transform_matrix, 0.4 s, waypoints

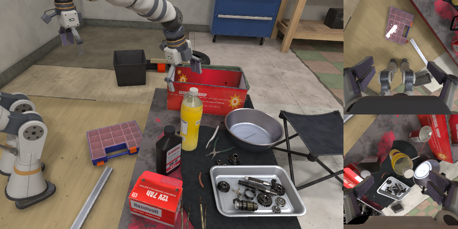R 588 -405 554, 24 -10 -97, 97 7 24, 120. L 342 -29 612, 0 0 -100, 0 -100 0, 120. Camera 71 -919 955, 53 59 -61, 76 -65 3
right matrix: -0.041 0.969 0.243 0.588 0.993 0.066 -0.095 -0.405 -0.108 0.237 -0.965 0.554; gripper: 0.120
left matrix: 1.000 0.000 0.001 0.342 0.000 -1.000 0.001 -0.029 0.001 -0.001 -1.000 0.612; gripper: 0.120

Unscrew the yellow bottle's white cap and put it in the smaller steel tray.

right matrix: -0.041 0.970 0.242 0.589 0.993 0.065 -0.095 -0.405 -0.108 0.236 -0.966 0.556
left matrix: 1.000 0.001 0.001 0.342 0.001 -1.000 0.000 -0.030 0.001 0.000 -1.000 0.507
